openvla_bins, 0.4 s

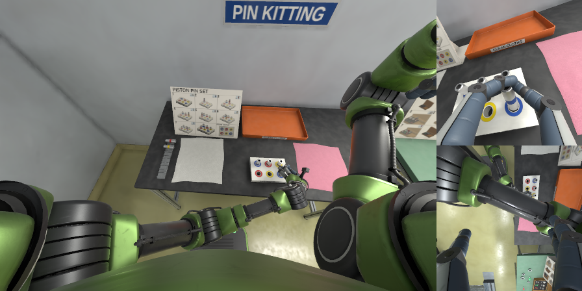R 341 -28 200, 0 54 84, 0 -84 54, 126, tips 0 -75 146, 12 74 147, -12 74 147. L 352 115 753, 3 -45 89, 92 36 16, 2, tips 0 12 145, 12 4 141, -12 -19 146. Base. Head 0 57. Camera 1655, 0 -54 -84

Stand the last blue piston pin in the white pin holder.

128 128 128 128 128 128 255 128 128 128 128 128 128 128 128 128 126 141 126 165 132 125 0 128 128 128 128 128 128 128 128 128 128 128 128 128 128
